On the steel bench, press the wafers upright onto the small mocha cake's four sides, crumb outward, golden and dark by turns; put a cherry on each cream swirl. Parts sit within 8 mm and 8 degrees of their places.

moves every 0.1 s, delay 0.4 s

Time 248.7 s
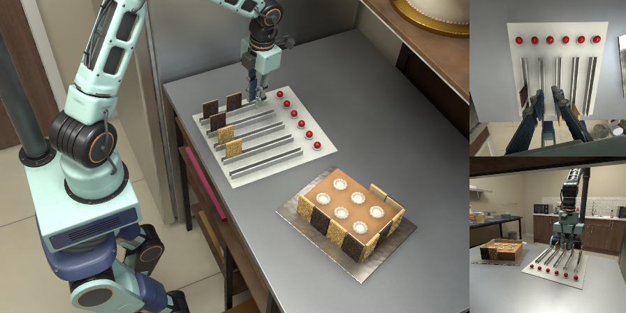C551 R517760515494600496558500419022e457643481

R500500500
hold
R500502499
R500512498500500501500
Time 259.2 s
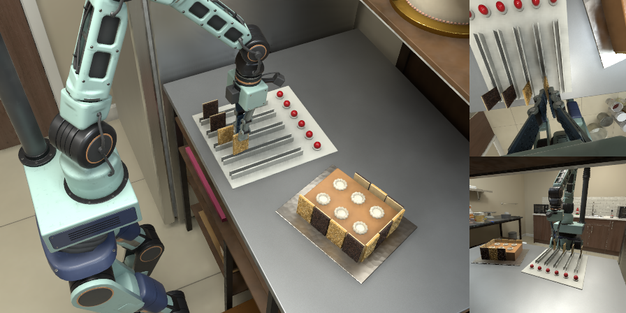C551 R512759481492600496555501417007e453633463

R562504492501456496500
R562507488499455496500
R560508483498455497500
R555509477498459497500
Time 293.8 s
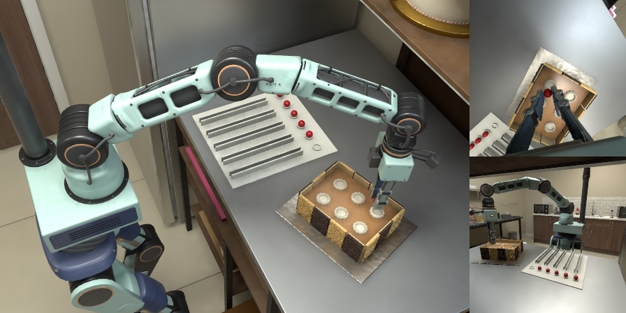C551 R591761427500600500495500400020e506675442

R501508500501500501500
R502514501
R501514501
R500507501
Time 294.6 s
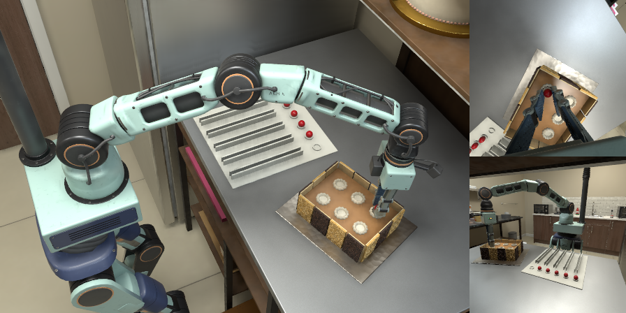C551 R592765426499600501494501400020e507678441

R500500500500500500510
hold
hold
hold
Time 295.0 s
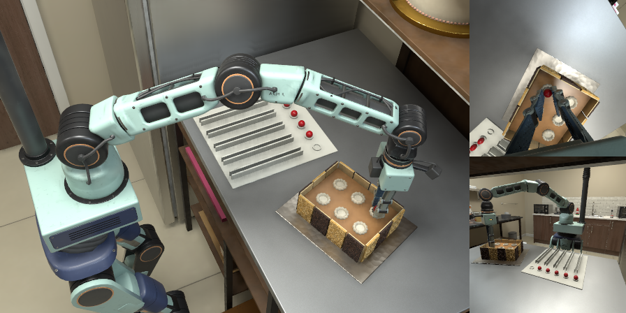C551 R592766426499600501494501400020e507678441

hold
R500494500
R500486500
R498482507500499500500
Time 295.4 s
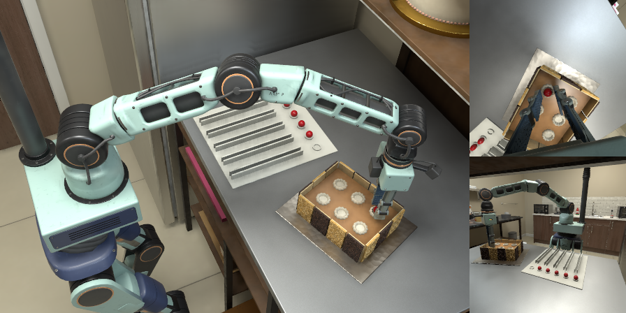C551 R592766426499600501494501400030e507678441

R494484518500496500500
R490488531500494500500
R486491538499492500500
R484495546499490500500e485482530
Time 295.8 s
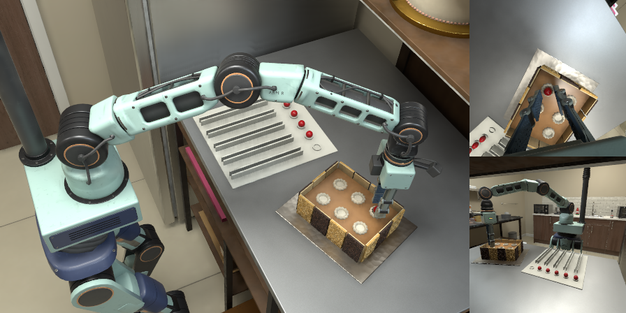C551 R592763426499600501494501400030e507678441

R481498552499489500500
R480502555499489500500
R478505556499489501500
R477510558500489501500
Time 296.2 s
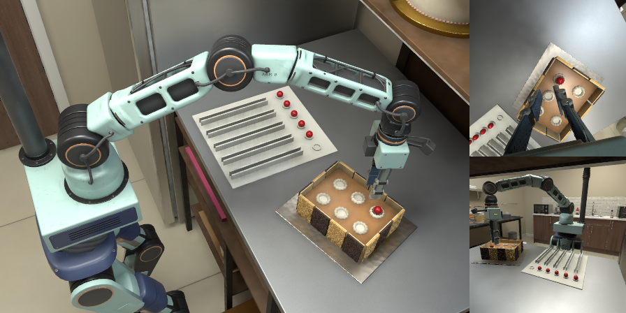C551 R588758437500600501503501400030e503670447

R476514558500489500500
R475517554500489500500
R476519552501490500500
R477522548501492500500
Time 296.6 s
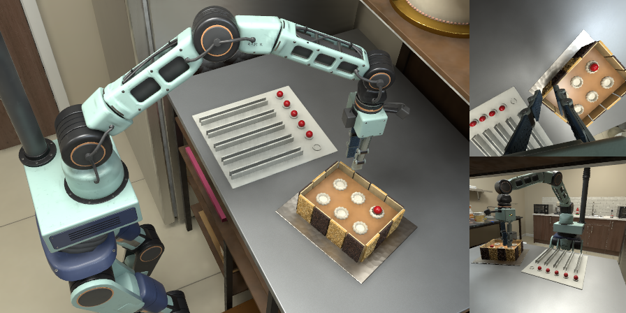C551 R580758458500600499517499401030e495663460

R478521542501493500500
R481519535501494500500
R485516528501495500500e494505516
R490511518
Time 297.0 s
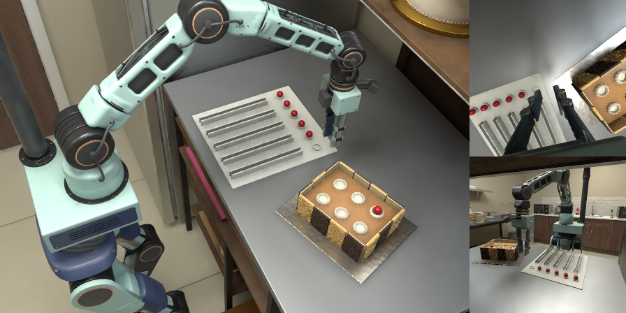C551 R569765485500600499535499406030e489661471

R496504508
hold
hold
R501510499500500501500
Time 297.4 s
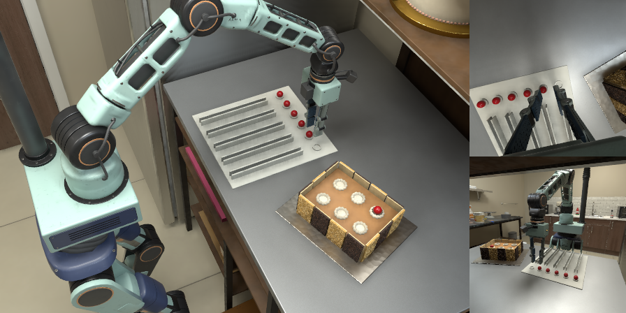C551 R560774500500600500543500410030e485663478

R501519499
R501519499500500501500
R500510500
R500504499
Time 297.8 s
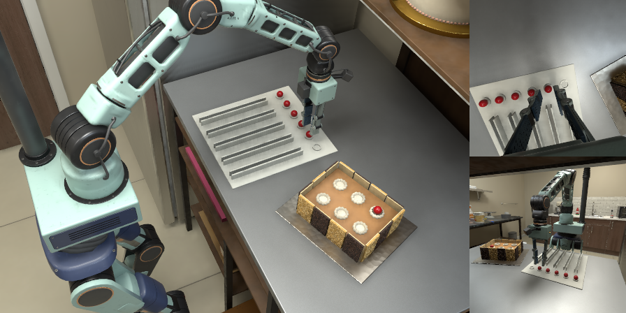C551 R559775502500600500544500410030e485663480

hold
R500500500
R500500500500500500490
hold
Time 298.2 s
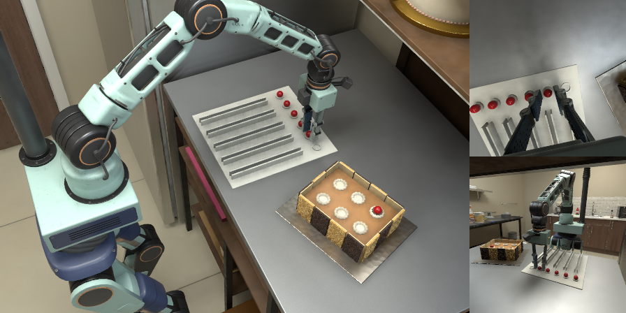C551 R559781502499600500544501410030e487667480

R500500500
hold
hold
hold
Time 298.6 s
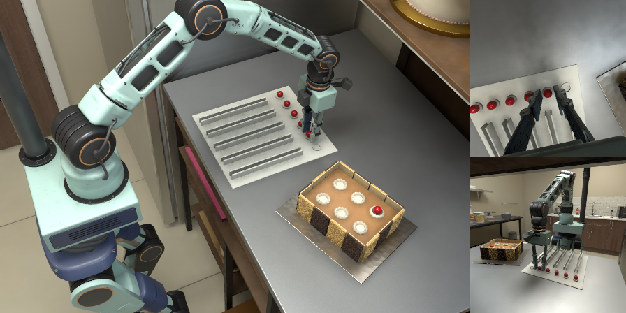C551 R559782502499600500544501410027e487667480

R500493500
R501485498
R505479489500502500500
R509477479500504500500
R514474468500506500500
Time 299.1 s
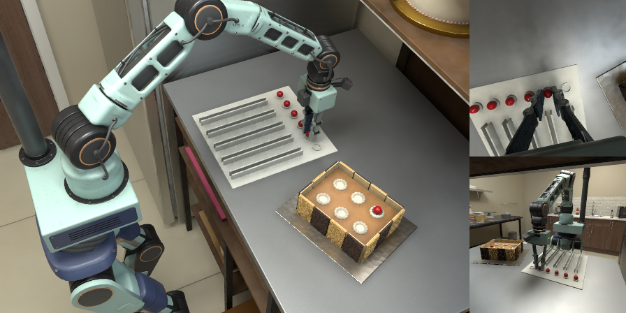C551 R559782502499600500544501410021e487667480

R516474461500508500500
R520474453500510500500
R520476450500510500500
R520479447500511500500
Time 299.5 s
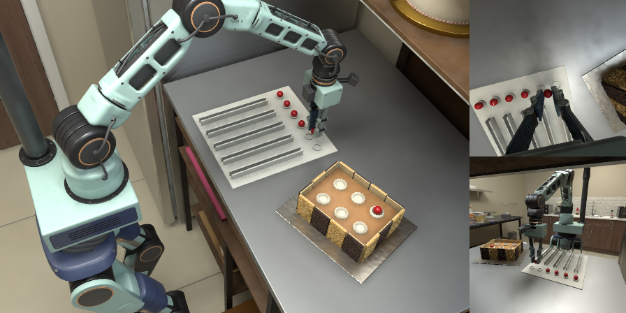C551 R562772496499600500540501409021e487663477

R519484446500511500500
R519491444499511500500
R517497445499510500500
R515502449500510500500
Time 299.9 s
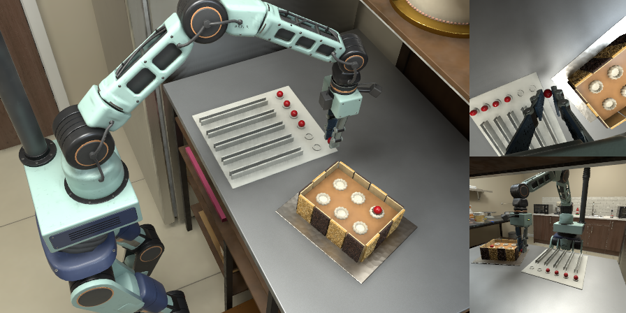C551 R571761476500600501527501404021e489659468

R513505454500509499500
R510507462500507499500e510510487
R507507472500505500500
R504505484499503500500
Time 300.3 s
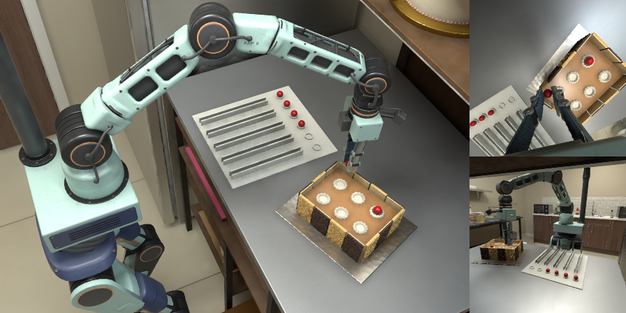C551 R578758452499600500511500401021e494661457

hold
hold
hold
hold
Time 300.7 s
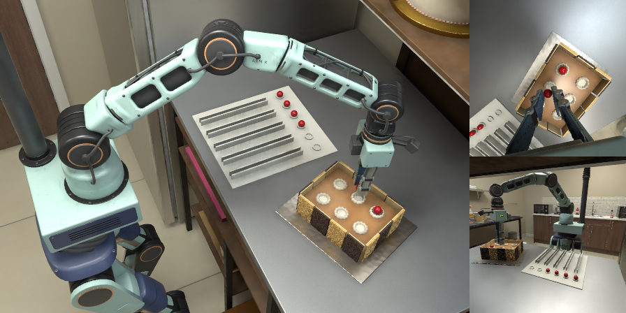C551 R582761437499600501501501400021e499665450

R500507500
R500514500500500501500
R499513500
R500507500
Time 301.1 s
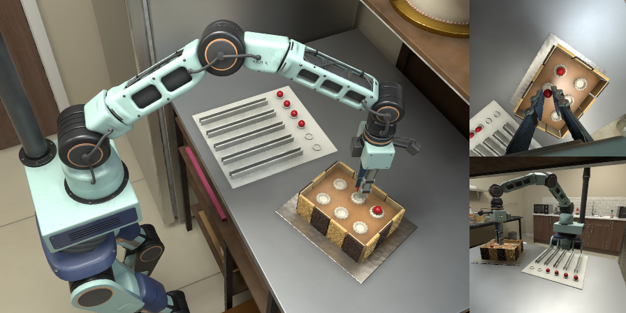C551 R582761437500600500501500400021e499666450

R500503500
hold
hold
hold
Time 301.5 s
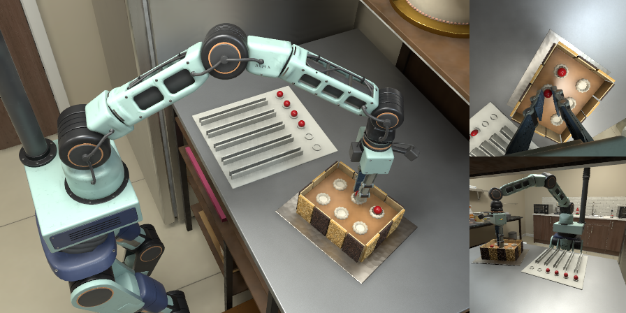C551 R582765437499600500501500400021e500667450

R500499500500500500510
hold
R500500500
hold
R500499500
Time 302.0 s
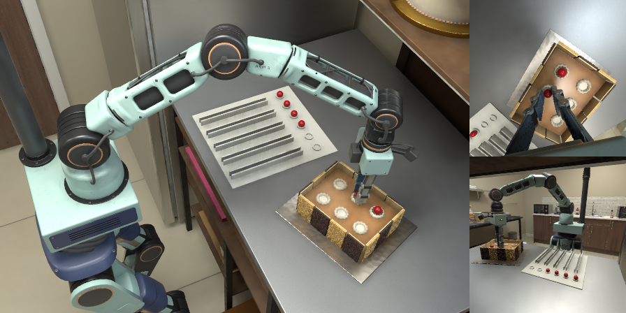C551 R582766437499600500501500400021e501668450

R500491500
R499484503500499500500
R495483516500497500500
R490487531500495500500
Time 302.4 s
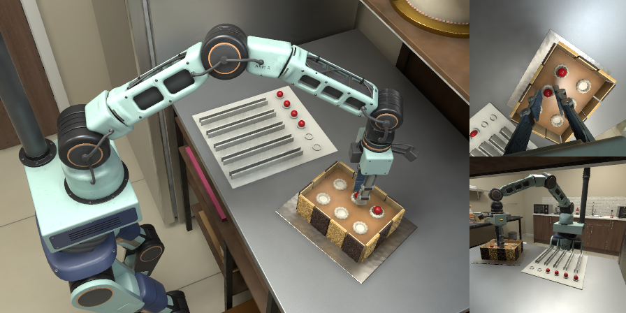C551 R582766437499600500501500400031e501668450

R485492545499492500500
R482496554499490500500
R481501557499489500500
R480505560500488500500
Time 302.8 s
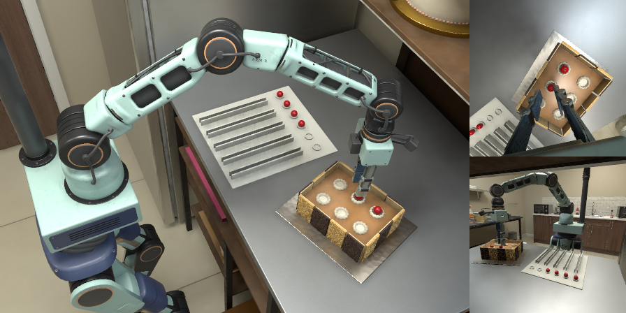C551 R581760441499600500504500400031e499665451

R479510561500487500500
R478513559500487500500
R478517558501487500500e488502526
R479519556501488500500
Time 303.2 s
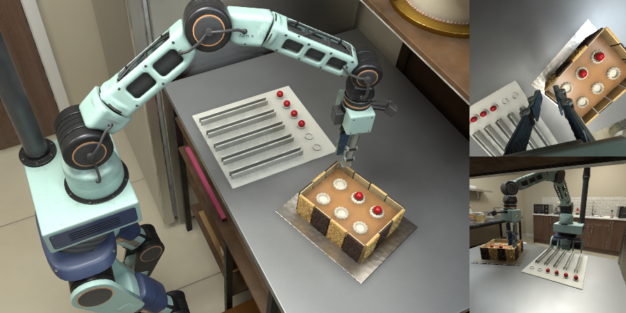C551 R573759464500600499519499402031e492659461

R479521554501489500500
R480520551501490500500
R483517542501492500500
R487515534501494500500
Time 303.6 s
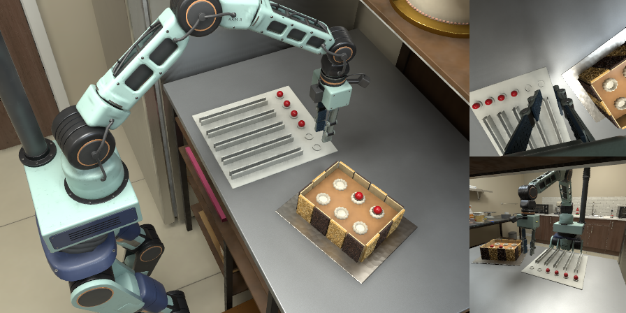C551 R564765489500600499537499407031e486658472

R493509519
hold
R500499499
hold
